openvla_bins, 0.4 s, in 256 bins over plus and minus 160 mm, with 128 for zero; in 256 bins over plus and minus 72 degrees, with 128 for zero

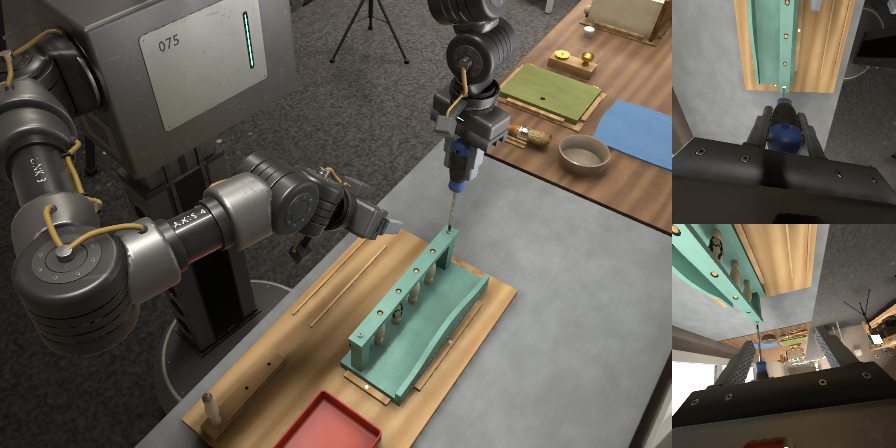R 55 -16 948, 44 6 90, -80 -43 42, 84. L 201 -94 950, 2 68 73, -66 -54 52, 33. Base. Camera 925, -2 -67 -74

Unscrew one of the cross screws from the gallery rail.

128 128 128 128 128 128 196 129 133 133 128 129 130 0 128 128 128
